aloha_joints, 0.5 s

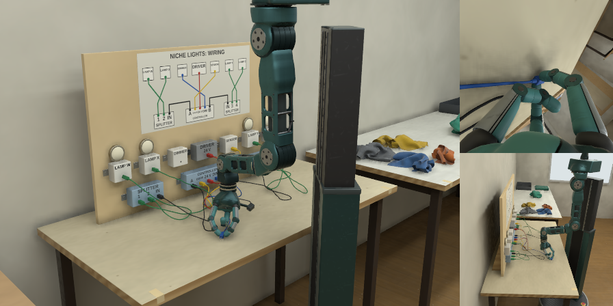R joints 51 -11 89 3 -81 -132, 235 -61 8, 10 69 -72, 11 71 70, 21, tips 0 29 106, 13 7 150, -11 6 149. Torso joints 839. Base. Camera 151 1479 735, 4 -96 -28, -100 -4 -1
[0.882, -0.190, 1.555, 0.052, -1.413, -2.312, 0.14, 0.000, 0.029, 0.106, 0.013, 0.007, 0.150, -0.011, 0.006, 0.149, 0.839, 0.000, 0.000, 0.000]

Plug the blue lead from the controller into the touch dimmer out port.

[0.959, -0.213, 1.734, 0.053, -1.568, -2.289, 0.04, 0.000, 0.030, 0.106, -0.005, -0.004, 0.137, 0.007, -0.003, 0.136, 0.839, 0.000, 0.000, 0.000]
